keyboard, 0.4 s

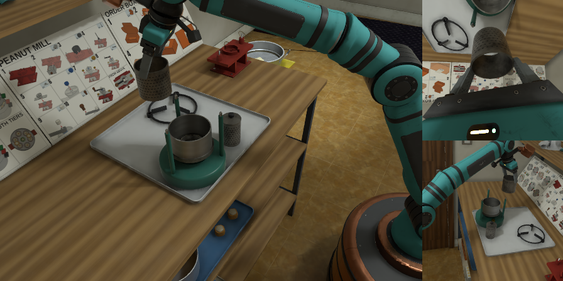R -167 432 781, -37 92 10, -25 1 -97, 87. Camera 751, -2 67 75, 100 4 0

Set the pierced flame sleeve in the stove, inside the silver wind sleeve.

> d64 f3 s40 q5 x10
